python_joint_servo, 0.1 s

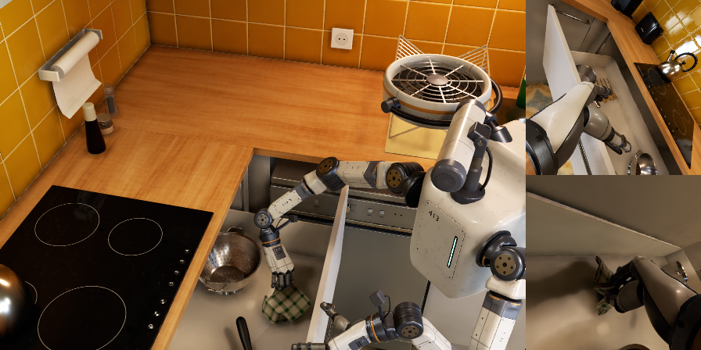R joints 20 63 -50 54 -56 69 49, 307 -393 669, 8 2 -100, -2 100 2, 12, tips 16 32 124, 21 58 125, 4 60 125, -13 60 122, -28 57 109. L joints 30 19 -17 121 37 -76 96, 504 26 1035, 26 -91 -32, -87 -37 32, 96, tips 15 12 123, 21 -106 124, 4 -106 125, -13 -107 122, -28 -104 102. Torso joints 542. Camera 1048 718 2176, -40 -67 -62, -86 51 0
right.servo_j([0.345, 1.104, -0.877, 0.940, -0.978, 1.209, 0.856])
right.gripper.move(0.012)
right.move_thumb(0.016, 0.032, 0.124)
right.move_index(0.021, 0.058, 0.125)
right.move_middle(0.004, 0.060, 0.125)
right.move_ring(-0.013, 0.060, 0.122)
right.move_little(-0.028, 0.057, 0.109)
left.servo_j([0.528, 0.337, -0.290, 2.107, 0.643, -1.335, 1.682])
left.gripper.move(0.096)
left.move_thumb(0.015, 0.012, 0.123)
left.move_index(0.021, -0.106, 0.124)
left.move_middle(0.004, -0.106, 0.125)
left.move_ring(-0.013, -0.107, 0.122)
left.move_little(-0.028, -0.104, 0.102)
torso.move(0.542)

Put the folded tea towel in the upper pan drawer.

right.servo_j([0.380, 1.042, -0.894, 0.818, -1.022, 1.212, 0.807])
right.gripper.move(0.000)
right.move_thumb(0.015, 0.051, 0.118)
right.move_index(0.020, 0.046, 0.119)
right.move_middle(0.004, 0.054, 0.122)
right.move_ring(-0.012, 0.059, 0.121)
right.move_little(-0.028, 0.058, 0.109)
